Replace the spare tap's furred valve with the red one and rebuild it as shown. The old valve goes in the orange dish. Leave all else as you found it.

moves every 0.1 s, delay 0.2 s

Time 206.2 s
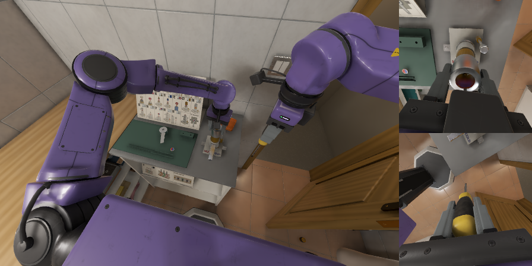C555 R551575303500600500554500584030e613522246 L523624344500600500589500454050e448541317 E514554

L500499499500525500500
L501500499500525500500
L501500499500525500500e497510504
L501500500500525500500
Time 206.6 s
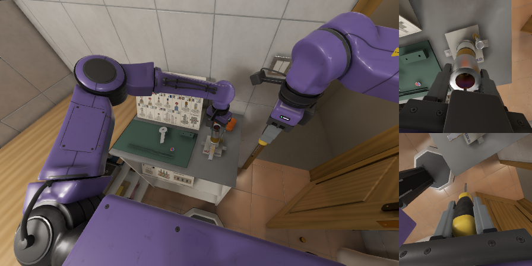C555 R551575303500600500554500584030e613522246 L522624344500600500575500434050e447543318 E514554

L500500501500524500500
L500500501500518500500
hold
L500502499
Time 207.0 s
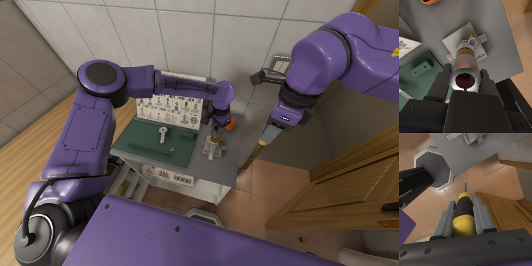C555 R551575303500600500554500584030e613522246 L523624343500600500554500416050e446546319 E514554

L500504499
L499505499
hold
hold
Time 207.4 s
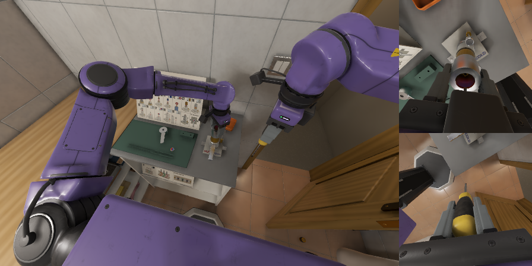C555 R551575303500600500554500584030e613522246 L523625344500600500546500411050e446547319 E514554

L500500500
hold
hold
L500502500500491500500
L500505500500480500500e502498499
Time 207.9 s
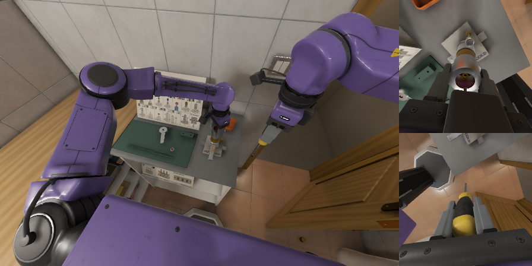C555 R551575303500600500554500584030e613522246 L523626344500600500546500411050e446547319 E514554

L500508500500464500500e505495498
L500511500500452500500e507492497
L500512500500446500500e510489496
L500513500500447500500e511490496
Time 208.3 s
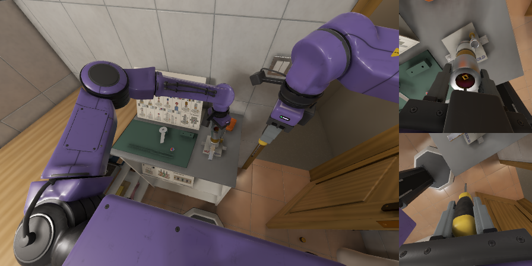C555 R551575303500600500554500584030e613522246 L523627344500600500565500424050e447546319 E514554

L499515500500459500500
L499516500500474500500
L499516500
L500514500500495500500
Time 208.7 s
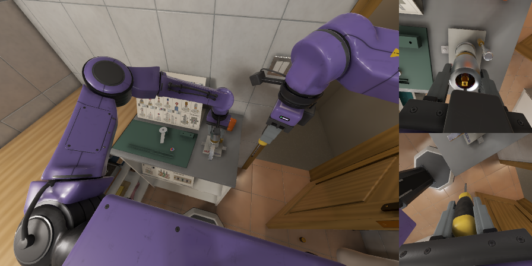C555 R551575303500600500554500584030e613522246 L523633344500600500596500471050e450544318 E514554

L500512500
L500509500
L500510500
L500513500
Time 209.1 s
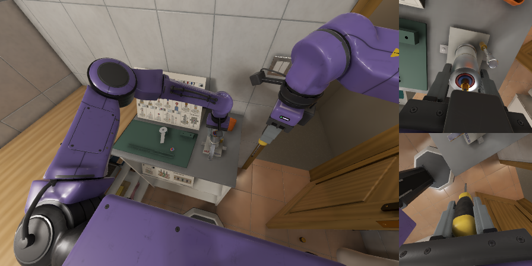C554 R551575303500600500554500584030e613522247 L523636344500600500597500475050e452544318 E514554

hold
hold
L500509500
L500505500
L500502500
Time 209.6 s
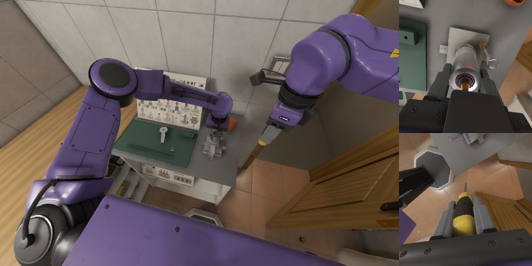C554 R551575303500600500554500584030e614522247 L523636344500600501597500476050e452545319 E514554

L500499500
L500498500
hold
hold
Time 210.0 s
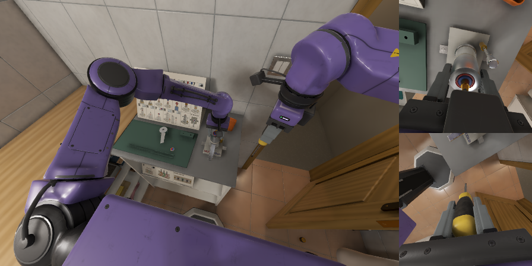C555 R551575303500600500554500584030e613522247 L523636344500600500597500476050e452544318 E514554

hold
L500498500500500500516
hold
hold
hold
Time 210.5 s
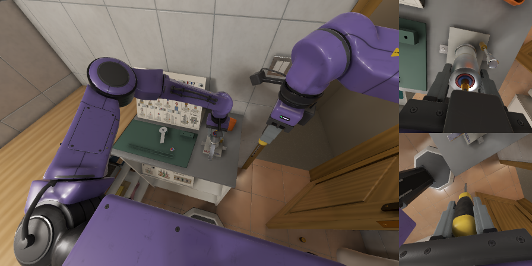C555 R551575303500600500554500584030e613522246 L523636343500600500597500476058e452544318 E514554

L500494500e497500500
L500482500e495494498
L499469500e492488496
L499460500501500500500
L490461502503499499500
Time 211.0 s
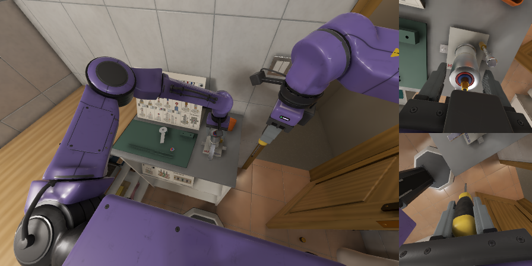C555 R551575302500600500554500584030e613522246 L523634343500600500597500476066e451543318 E514554

L477469505507497498500
L458480509511494498496e456477488
L439491512516492497500e442479484
L426500515519491497500e433484480
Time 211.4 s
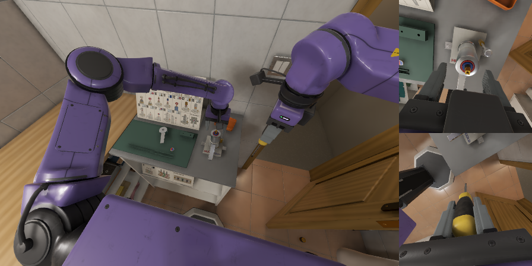C555 R551575303500600500554500584030e613522246 L519621345501600504597500477066e443535314 E514554

L419507515520490497500e431489476
L418513515520490497500e434496475
L419517515521490498500e437503474
L420521515521490499500e440511475
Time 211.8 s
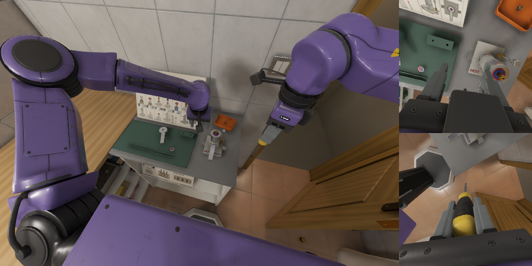C555 R551575303500600500554500584030e613522246 L500620349503597522599500485062e427531309 E514554

L421524514521490500500e442521475
L423529514521490500500e445530477
L426535513521490500500e450539479
L437539511520490501500e459542485
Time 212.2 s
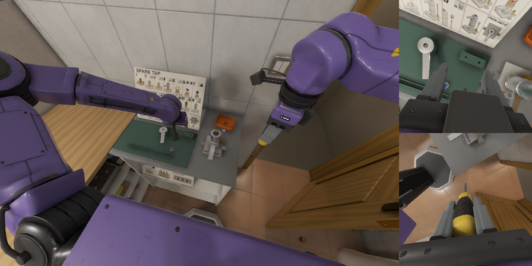C555 R551575303500600500554500584030e613522246 L471627354501589546600500498062e402536299 E514554

L453540508517492501500e476539495
L470533505513494502500e489529502
L484521503
L493510502504498501500
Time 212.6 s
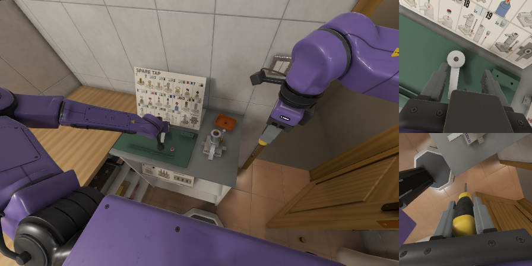C555 R551575303500600500554500584030e614522246 L453639357496578563600499507062e393548296 E514554

hold
hold
hold
hold
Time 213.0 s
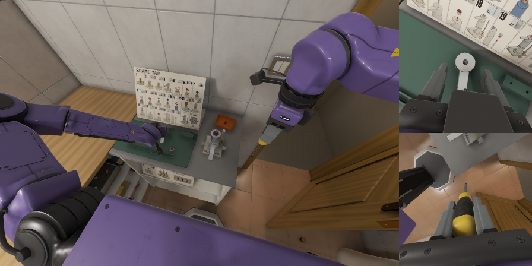C555 R551575302500600500554500584030e613522246 L450643358494574567600500510062e392550296 E514554

hold
L500508506
L500517512
L499526518500499500500
L498529520
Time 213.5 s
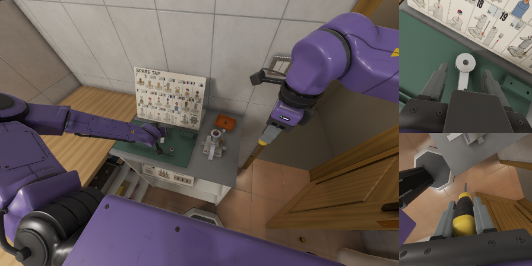C555 R551575303500600500554500584030e613522246 L450643358494574567600500510062e392550297 E514554

L498529520
L498525517
L499517512
L499509506500500500474
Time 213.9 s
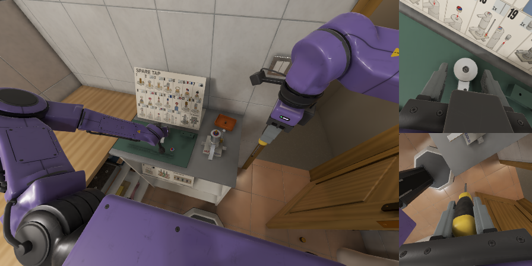C555 R551575302500600500554500584030e613522246 L449651364493574566599500511062e397553303 E514554

L500503502
hold
hold
L500498500
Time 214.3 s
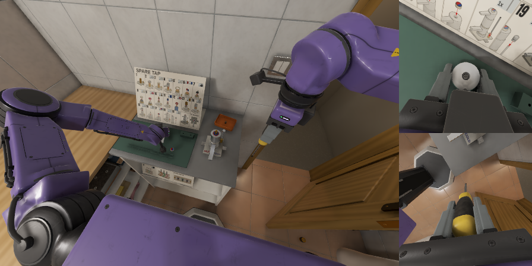C555 R551575303500600500554500584030e613522246 L449656367493574567599500511046e400555305 E514554

L503489499500501500500
L508477498500503500500
L521463494500505500500
L536454489500507500500
L550451484500508500500
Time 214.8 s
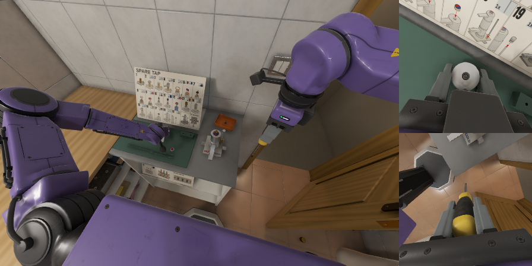C555 R551575302500600500554500584030e613522246 L450653367493574567600500510047e399553304 E514554

L560452482500509500500
L565456480500509500500
L568460480500509500500
L570463479500509500500
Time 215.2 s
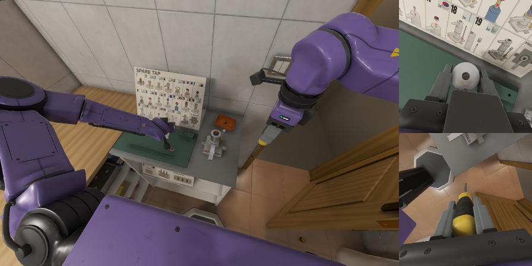C555 R551575303500600500554500584030e613522246 L465637362500574567600500501047e405543305 E514554

L571466478500509500500
L572468478500510500500e550477509
L573471477500510500500e551480507
L574475477500510500500e553484506
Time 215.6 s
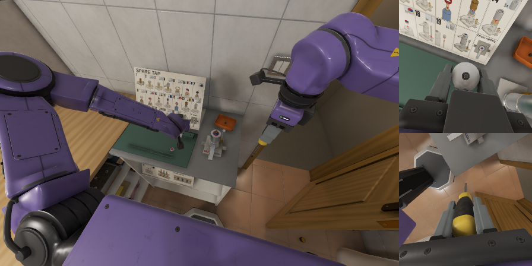C555 R551575302501600500554500584030e613522246 L484627357505574567600500492047e416536308 E514554

L574479477500509500500e555488505
L567487479500508500500
L557496482500507499500
L539507488500506499500
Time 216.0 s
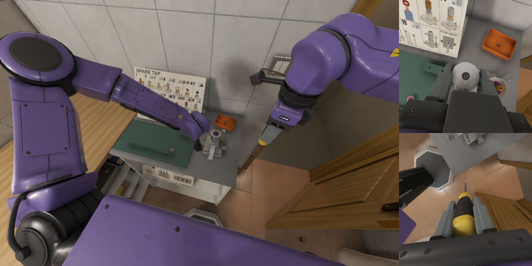C555 R551575303501600500554500584030e613522246 L510618349512574566598501481047e437529310 E514554

L522515493
L509514497
hold
hold
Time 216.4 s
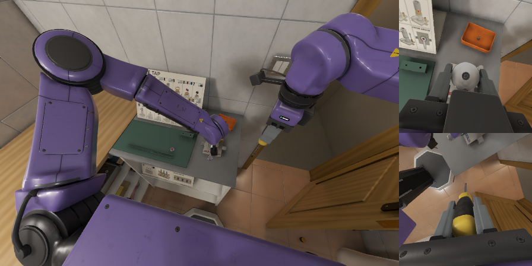C555 R551575303500600500554500584030e613522246 L522619345516574565597500476047e445530311 E514554

hold
hold
L499501500
L499503500
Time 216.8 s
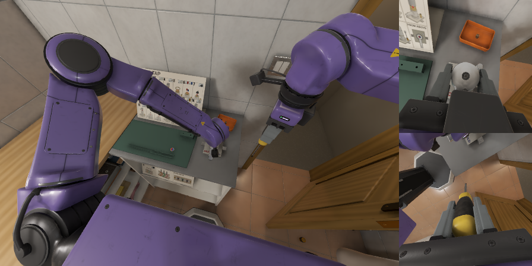C555 R551575302500600500554500584030e613522246 L523621345517574565597500475047e446531312 E514554

L499506500
L500507500
L500507500
L500507500
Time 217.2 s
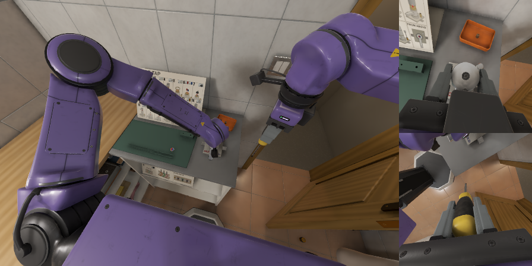C555 R551575302500600500554500584030e613522246 L523623345517574565597500475047e447532312 E514554

L500507500
L499506499
hold
hold
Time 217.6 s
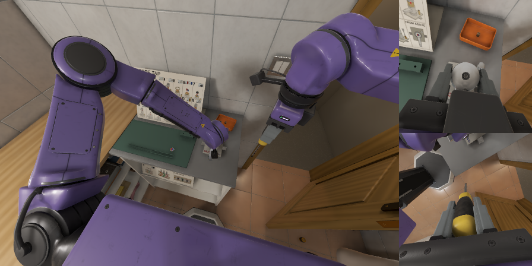C555 R551575303500600500554500584030e613522246 L523625345517574565597500475047e448533313 E514554

L500500500
L500500500
hold
R500500502
R502500511
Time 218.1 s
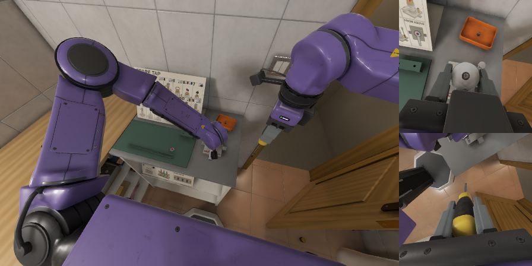C555 R551575303500600500554500584030e613522246 L523626345517574565597500475047e448533313 E514554

R505500524
R505499543
R503499560
R495499572
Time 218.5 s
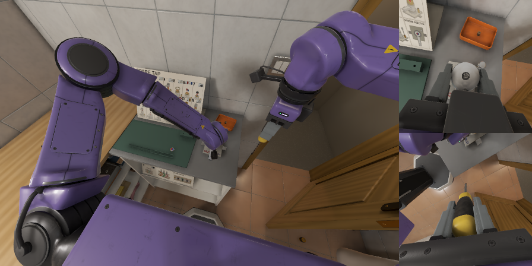C554 R552575307500600499554500584030e612522248 L523626345517574565597500475047e448533313 E514554

R484500575
R469501571
R454502563
R440506549
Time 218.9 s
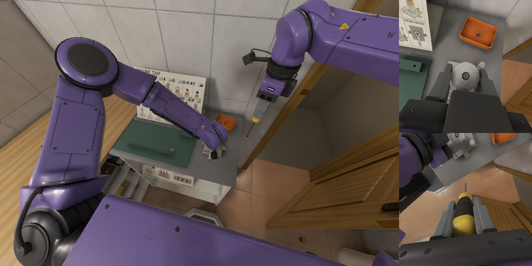C555 R550575328500600499554501584030e603522260 L523626345517574565597500475047e448533313 E514554

R433510535
R439515518
R451519505
R470521498
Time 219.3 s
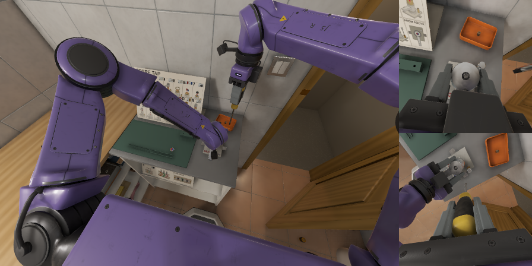C555 R533577343501600499554500584030e584525275 L523626345517574565597500475047e448533313 E514554

R485520496
R494514497
R498507498500500501500
R499503499
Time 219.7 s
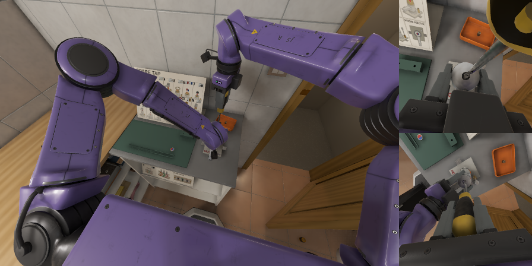C555 R523584343501600500554500584030e577528280 L523626345517574565597500475047e448533313 E514554

hold
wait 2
R500500500
R500501500500496500500
R500501500500478500500
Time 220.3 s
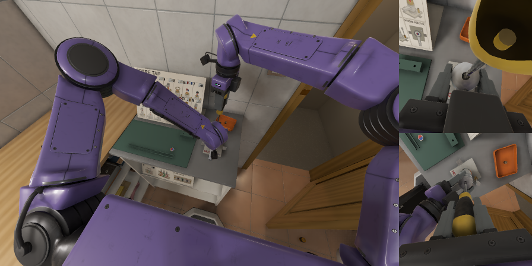C555 R522585343500600500554500584030e577529280 L523626345517574565597500475047e448533313 E514554

R500501499501457500500
R500501499501440500500
R501501499501432500500
R501501499500429500500
